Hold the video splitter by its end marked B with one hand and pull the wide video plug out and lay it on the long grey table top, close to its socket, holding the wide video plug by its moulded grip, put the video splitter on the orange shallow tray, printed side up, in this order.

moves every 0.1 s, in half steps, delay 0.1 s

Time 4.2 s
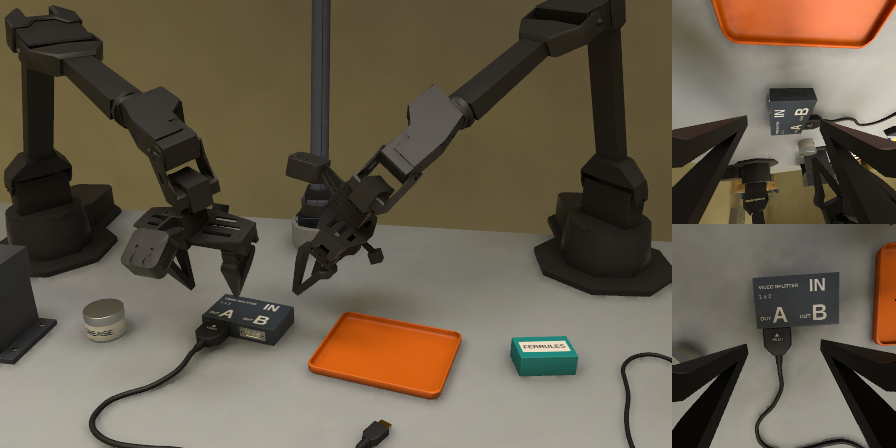C524 R459609436507598518593500464066 L486610444440580507463480409066

R490516497493500495500 L445522504493508509500
R488526498 L443524503493508509500
R488536498494500497500 L445520504493506507500
R488534498 L455516501
R490526498 L464510499
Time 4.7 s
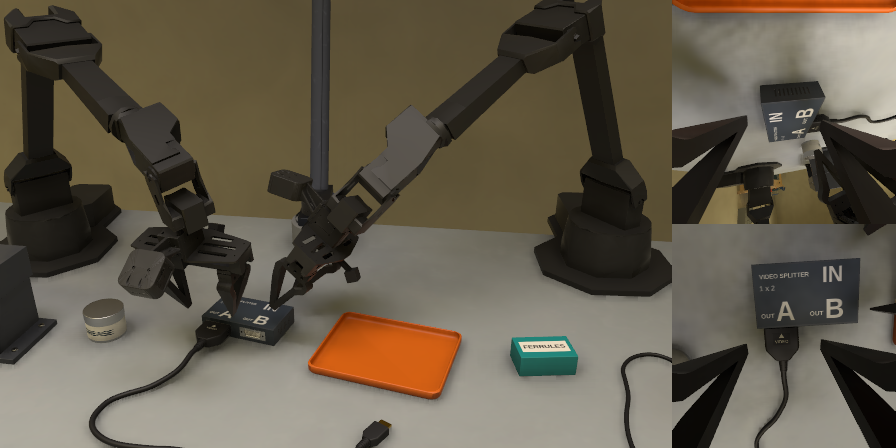C524 R457617436508598516593498464066 L478616445439579506460476412066

R492518499 L472506498
L478500497
hold
hold
hold
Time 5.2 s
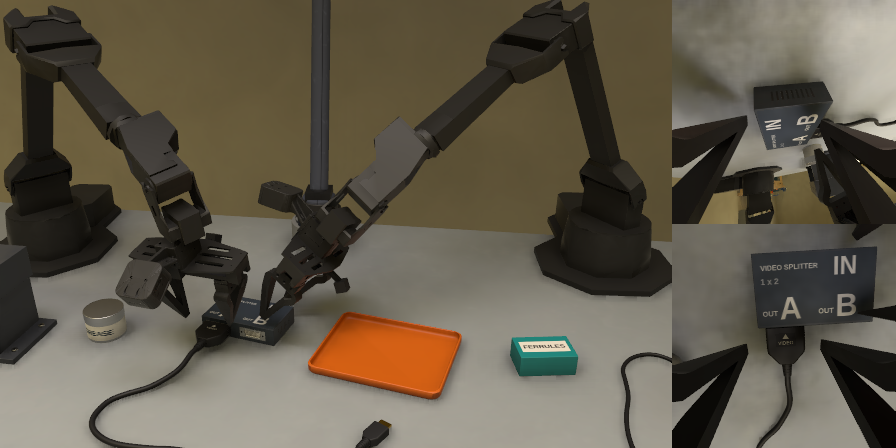C524 R456619436509598516593498464066 L476619445439579506459476412066

hold
R499500496500500500487 L487486490501500504500
R501502496 L485488481504500503500
R501504496 L483490477508500499500
R503506496 L484490475510500500500
R503506496498500498500 L485490480510498500500
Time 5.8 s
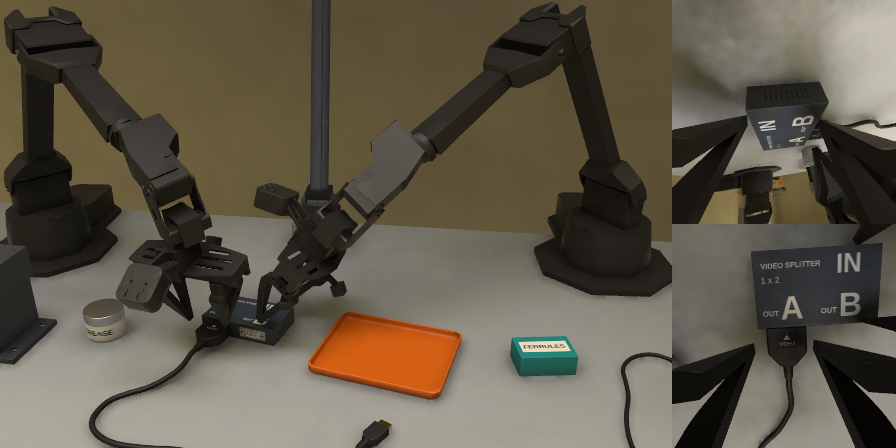C524 R456620436508598516593499464053 L475620444440579510459479411066

R503510494 L486492486
R503512496 L486494488506498501500
R501516496 L487494490506498501500
R501516496 L489496492510498500500
R501516496 L489500492514498498500
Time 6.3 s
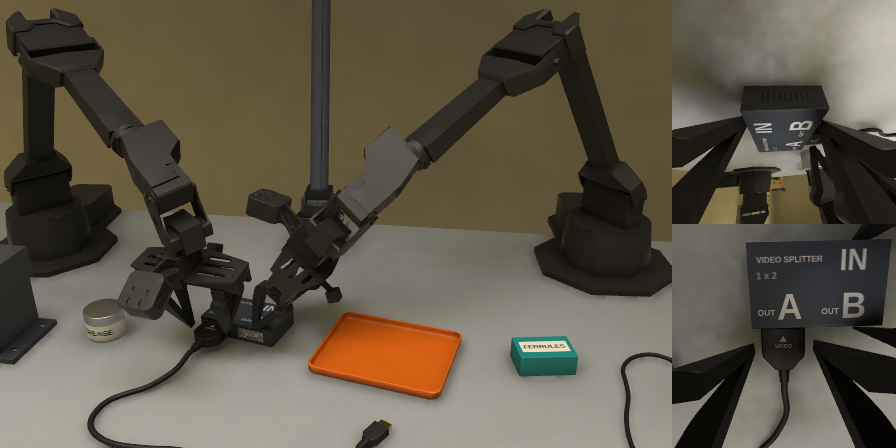C524 R456623436508598516593498464053 L474621443442580514458485410066

R500514498 L489500494517498496500
R500510498 L489498494517498496500
R500506498
L491488495
hold
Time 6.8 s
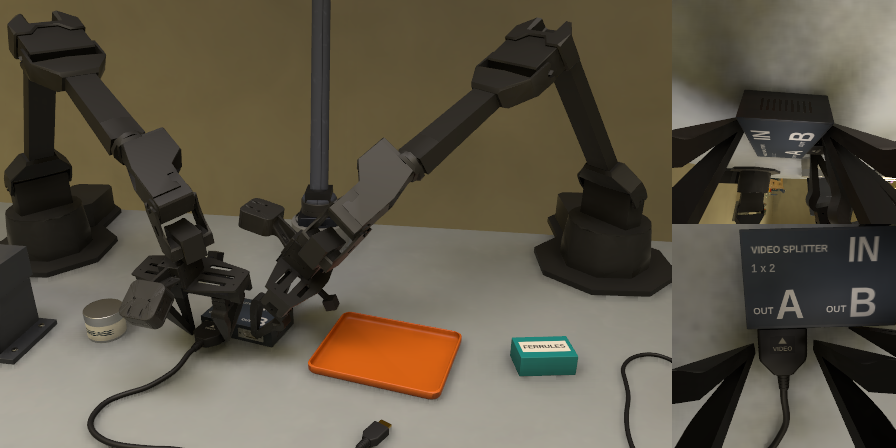C524 R456625436508598516593498464053 L473624443445581521458495409066

L491484495501498504460
L491484495501498504460
L491484495499498504460
R500498498500502498500
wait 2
R500498500500504500460 L495490495500500502500
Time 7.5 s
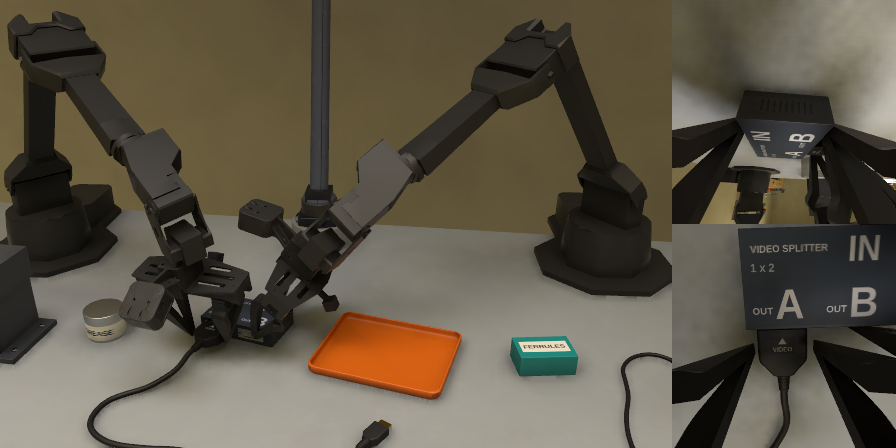C524 R456625436509598516593498464053 L473624443445580522459496409065

R500498500500506500460 L497494495
R500498500500508500460 L498500498500500500500
R500498500500506500460 L500504498
R502496500500504498490 L502508498500500498500
R501496496498504498490 L504512501503500496500
R500490486496504497490 L505516507503506496500
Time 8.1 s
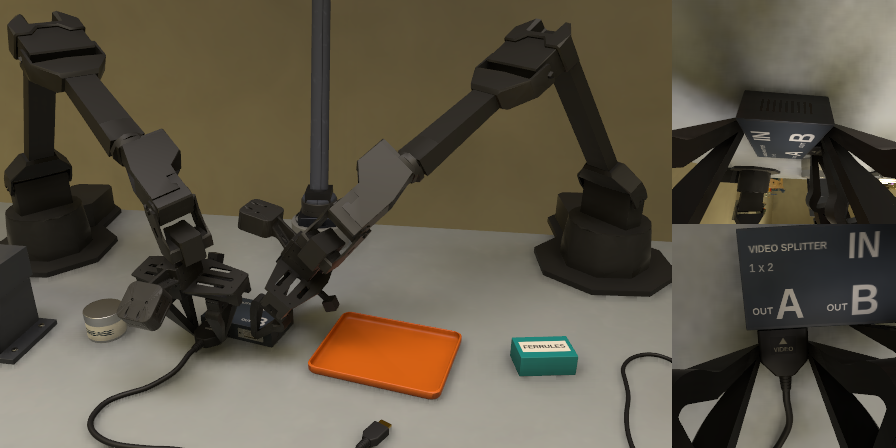C524 R456626436509598516592498462039 L473624443445580522458496409065

R500482474492502497500 L506518513503510494500
R496480463 L507520519505516495500
R491480454490504498500 L508522526505518493500
R486480445488504498500 L508522529505522493500
R479480440486504498500 L507524535503522492500
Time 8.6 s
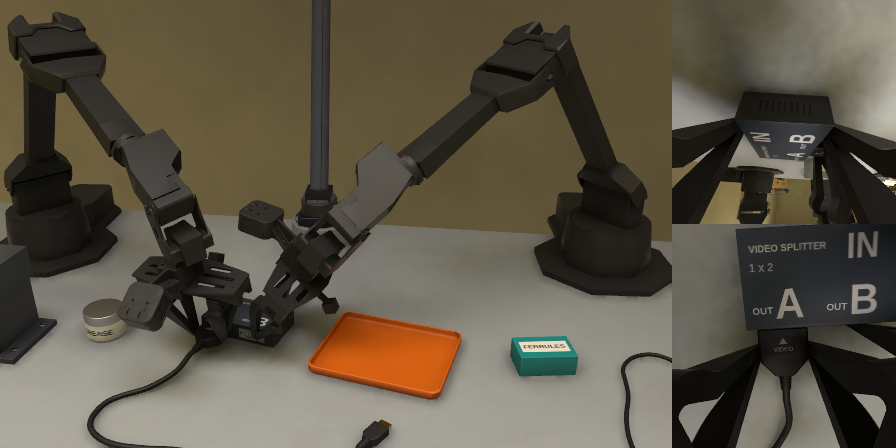C524 R457625435509598516593498463039 L474624443446580525455498411065

R475480436 L506524539503524492500
R472480433486502498500 L506524543503524492500
R470480429 L507524546
R470478429486502500500 L507524548501522494500
R471478435488502498500 L505524547503520494500
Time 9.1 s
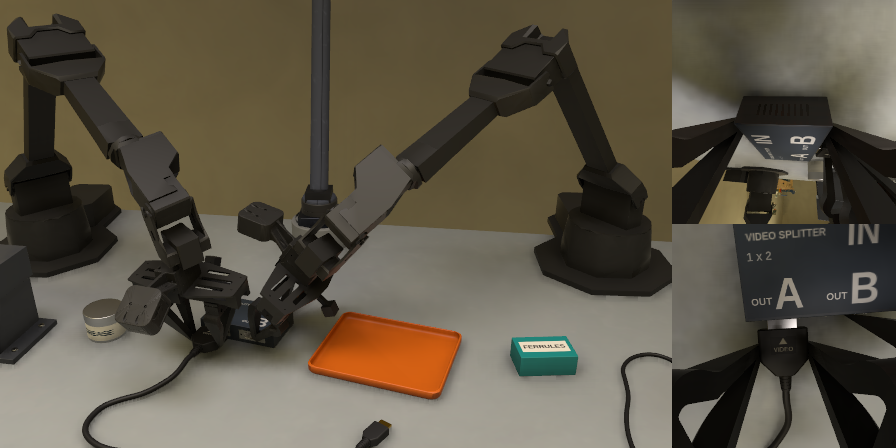C524 R453625428508599512593497463039 L474625444449581529448498414065

R493484469
R500488484496496497500
R504488488
hold
hold
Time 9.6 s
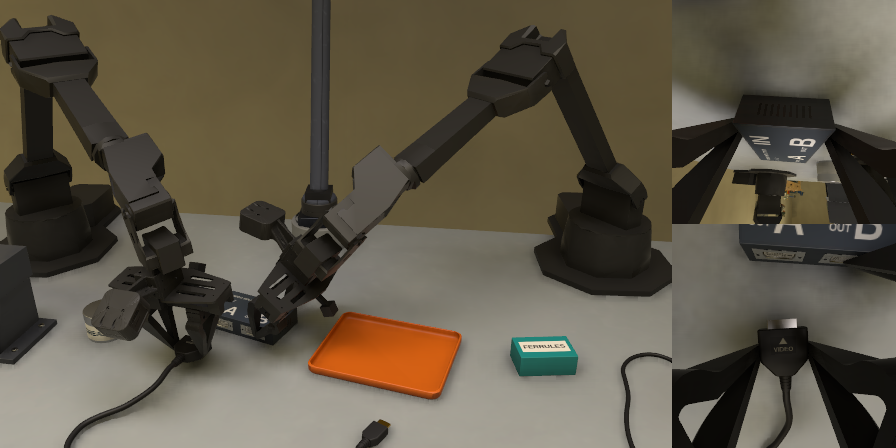C524 R452624425508599511593496465039 L474625445450581530447498415065

R501492492502500498500 L495492519500500500500
R499498494509500497500 L489468508497492506500
R499500492 L484454500497484510500
R502500490503502496500 L481446489494478511500
R503498490499502496500 L482446483494478511500
R505496491497502495519 L485448480494482511500
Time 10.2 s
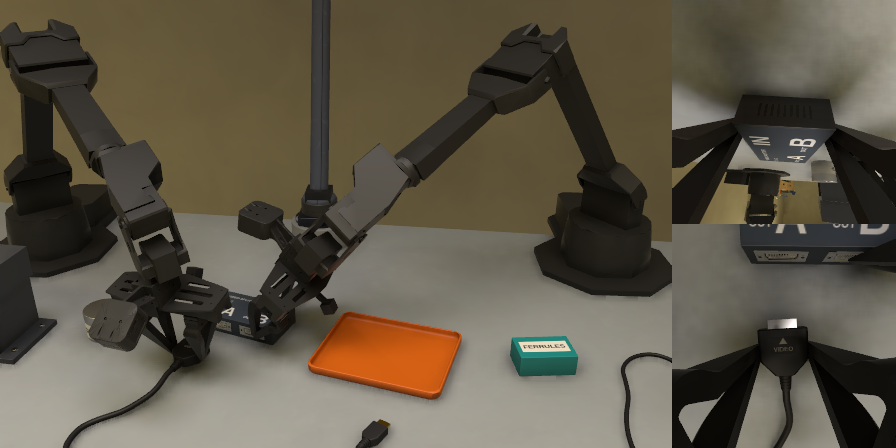C524 R451626425508598515593498464039 L473625444447581525454497411065

L489448482494488511500
hold
R503494494498500498500
hold
hold
R503458490495500495508
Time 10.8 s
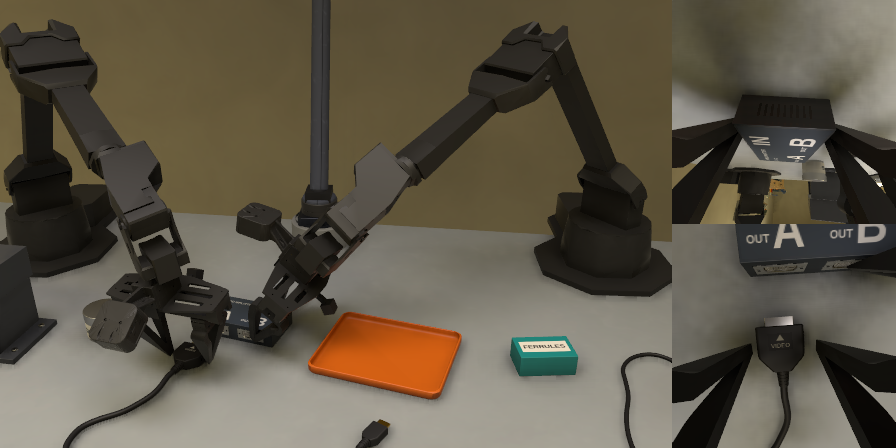C524 R452626425509599515593497464058 L473625443445581523458497409065

R504422484491500493500 L491446491
R504396486 L491430491494498511500
R502372486 L492414489492498513500
R495356493 L494396487
R483352504 L502384486
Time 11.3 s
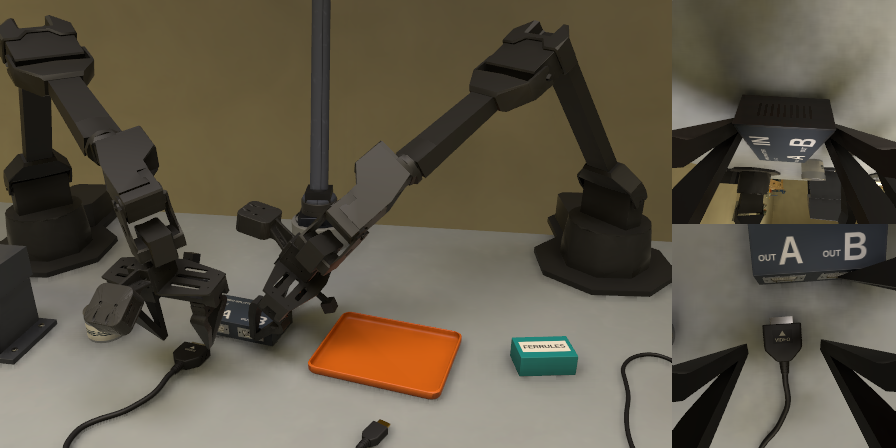C524 R451617425509598515593497464066 L473623443445581522458496409065

R467356515491500495500 L524382486494500511500
R456364526492500497500 L549386483497500510500
R447380532 L579394472
R444398534 L601402461
R453416529 L617414451
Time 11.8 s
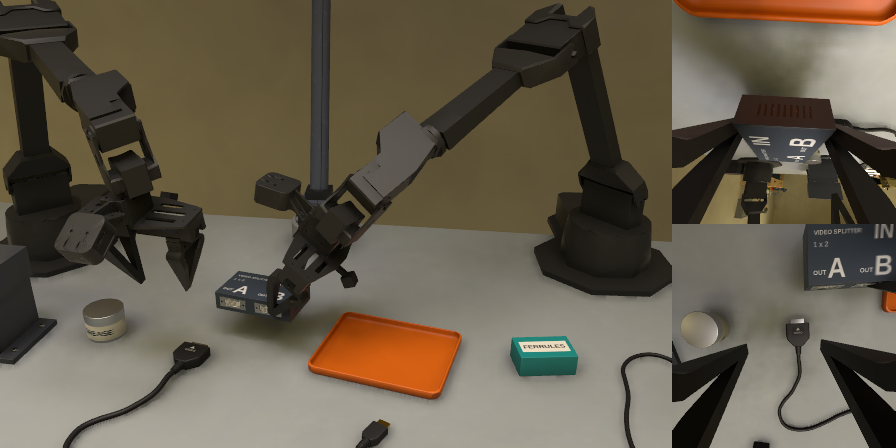C524 R443599430509599515593497465066 L484612440446581522457496410065

R462432525495500495500 L627428448497498510500
R475448516 L631444447
L629458449
L616472453
L599488458497498508500
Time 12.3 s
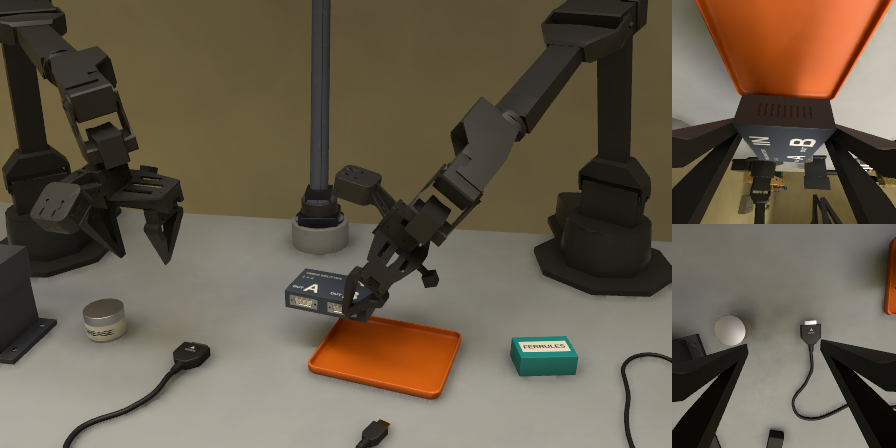C524 R439594432508598515593497464066 L509610430445580523457496410065

L572510468499498506500
L546526477500498502500
L522524487
L509520493
hold
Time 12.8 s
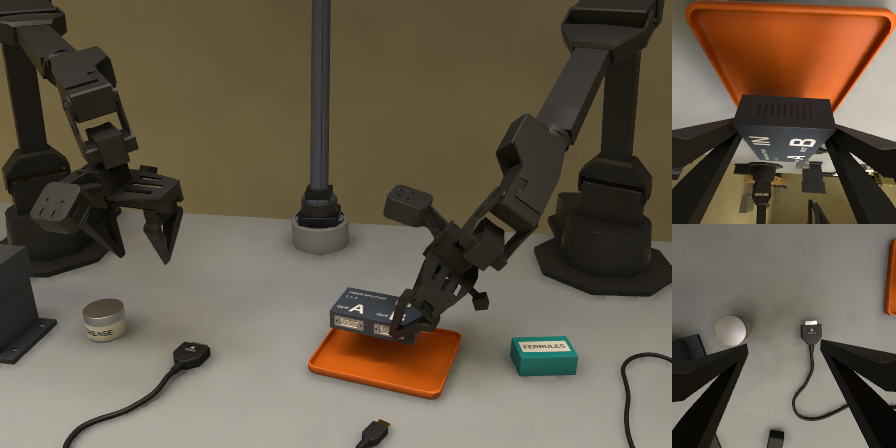C524 R439594433508598515593498464066 L518615426445580523457496410065

L500502498
hold
hold
L500504498
L500512498
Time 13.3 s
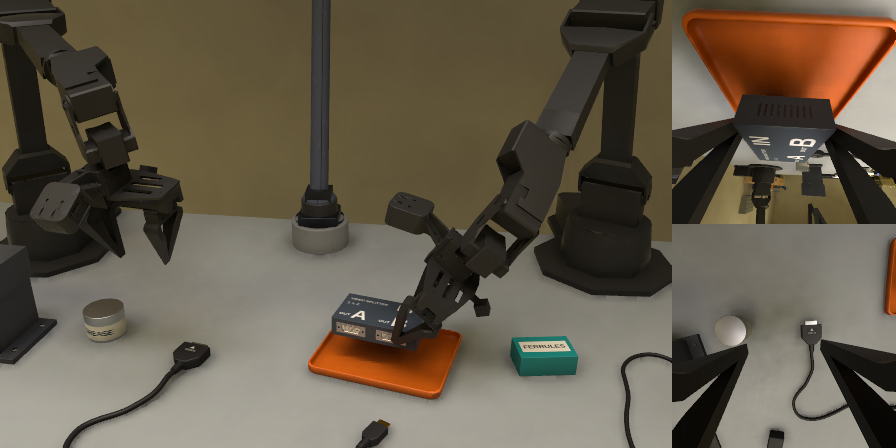C524 R439594433508598515593498464066 L519616426445580523457496410065

L498524498
L498530498
L498530500
L500526500
L498518500
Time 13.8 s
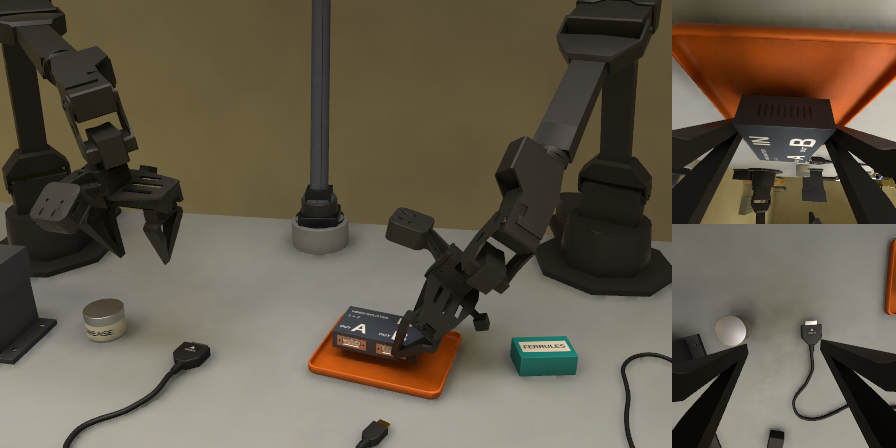C524 R439594433508598515593498464066 L519622426445580523457496410065

L498514498500498502510
hold
hold
hold
hold
hold
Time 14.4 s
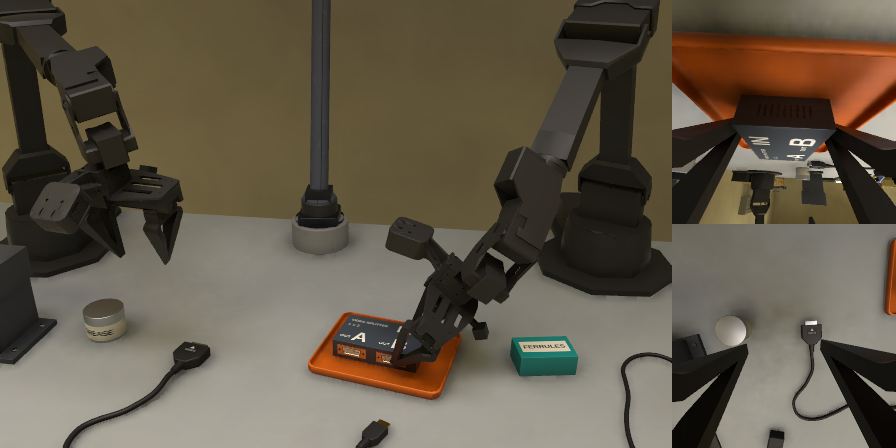C524 R439594433508598515593498464066 L519624426445580523457496410066

L496482497497494504500
L493466495493492507500
L490448488493492509500
L489428482490496511500
L495412481
L501400480
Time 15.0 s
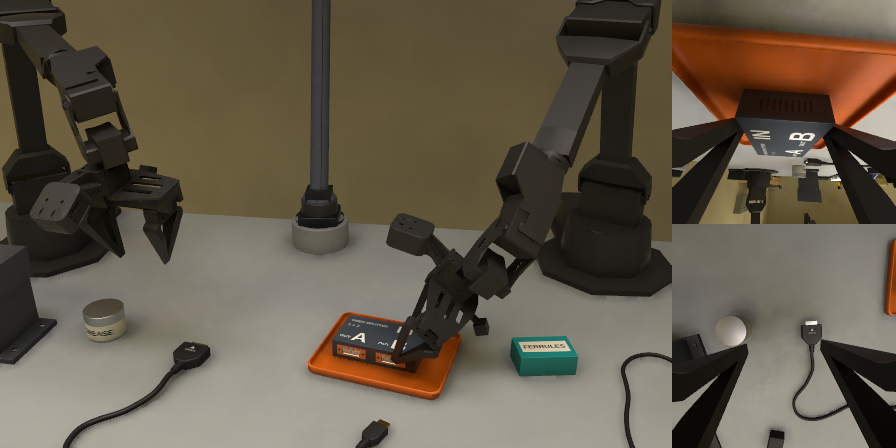C524 R439594433508598515593498464066 L519621426443580521460496408066

L507382479
L511368479
L513366482491500507500
L513374484
L510394487
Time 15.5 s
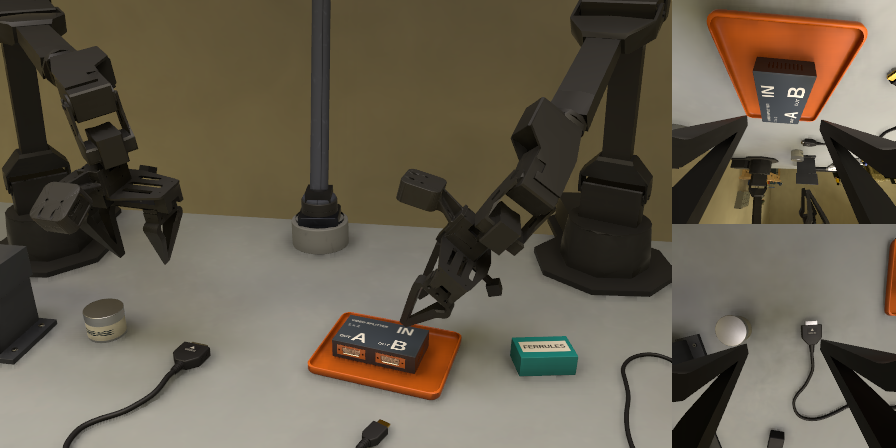C524 R439594433508598515593498464066 L522605424443579521461495408066

L506412489
L503432490
L499446492
hold
hold
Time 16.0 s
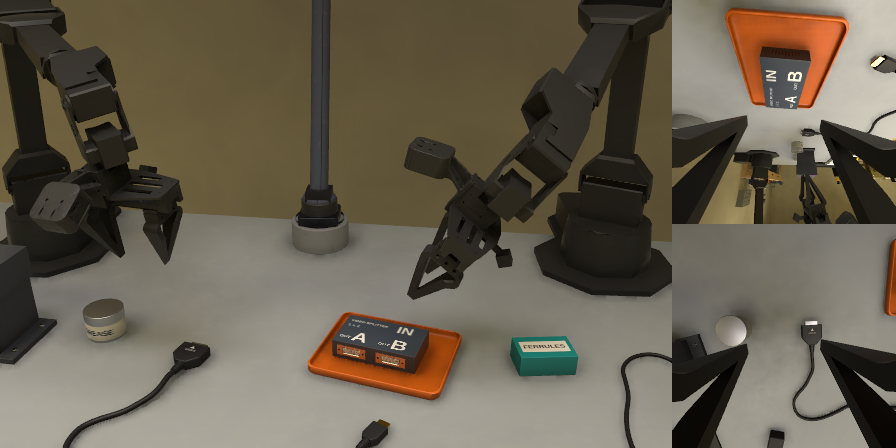C524 R439594433508598515593498464066 L523598424443579521460495408066

hold
hold
hold
hold
hold
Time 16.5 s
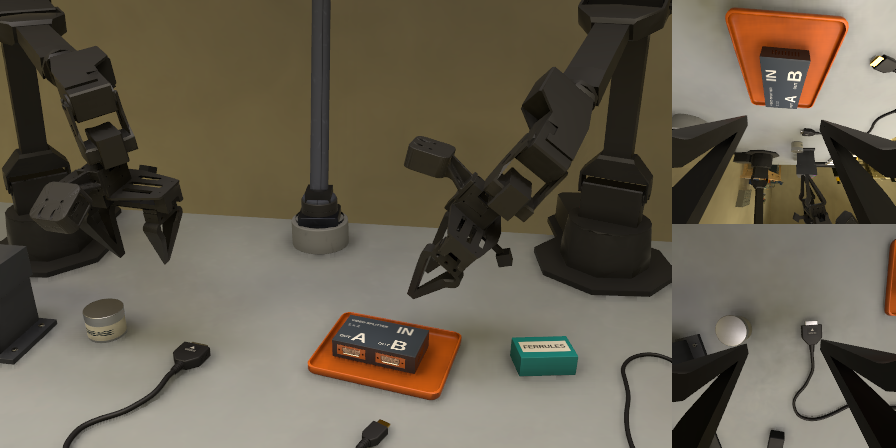C524 R439594433508598515593498464066 L523598424443580521460495408066

hold
hold
hold
hold
hold
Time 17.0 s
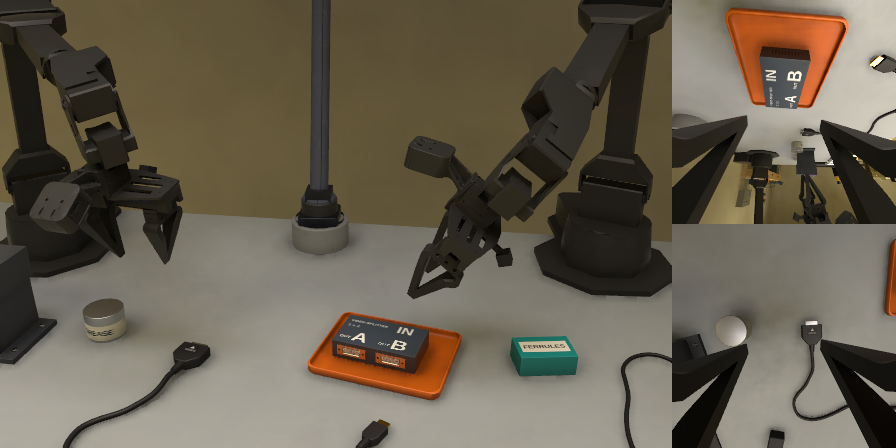C524 R439594433508598515593498464066 L523598424443579520460495408066

done
